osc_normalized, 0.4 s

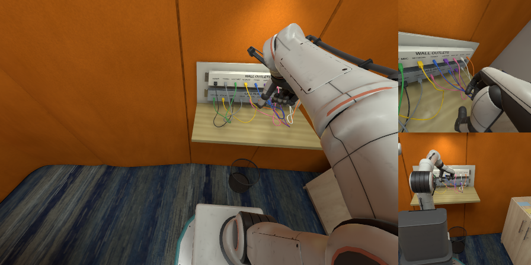R 527 -111 1063, 14 7 -99, 52 -86 1, 23, tips 23 36 155, 24 97 156, 9 62 105, -14 57 94, -31 56 85. Base. Camera 19 161 1418, 67 4 -74, 7 -100 0

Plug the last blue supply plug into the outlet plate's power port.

[-0.276, -0.015, -0.080, -0.039, 0.046, 0.446, 0.68, 0.000, 0.000, 0.000, 0.000, 0.000, 0.000, 0.000, 0.000, 0.000, 0.000, 0.000, 0.000, 0.000, 0.000, 0.000, 0.000, 0.000, 0.000]
